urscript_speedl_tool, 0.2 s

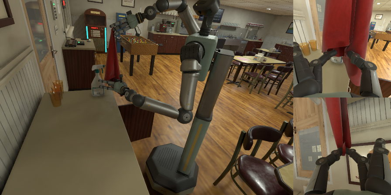R -184 107 1006, -88 47 -9, 9 -3 -100, 0, tips 0 -5 145, 23 89 140, 0 9 147, -23 78 145. L -189 443 970, -61 0 79, 79 1 61, 26, tips 0 23 145, 23 -103 129, 0 -21 147, -23 -98 133. Camera 1562, 5 49 87, 99 -11 0

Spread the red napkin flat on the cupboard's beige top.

speedl(in_tool([0.000, 0.000, 0.000, 0.00, 0.00, 0.00]), a=5) # right
rq_move(254) # right
set_thumb([0.000, 0.000, 0.000]) # right
set_index([0.000, 0.000, 0.000]) # right
set_middle([0.000, 0.000, 0.000]) # right
set_ring([0.000, 0.000, 0.000]) # right
speedl(in_tool([0.000, 0.000, 0.000, 0.00, 0.00, 0.00]), a=5) # left
rq_move(218) # left
set_thumb([0.000, -0.024, -0.001]) # left
set_index([0.000, 0.000, 0.000]) # left
set_middle([0.000, 0.027, -0.001]) # left
set_ring([0.000, 0.000, 0.000]) # left
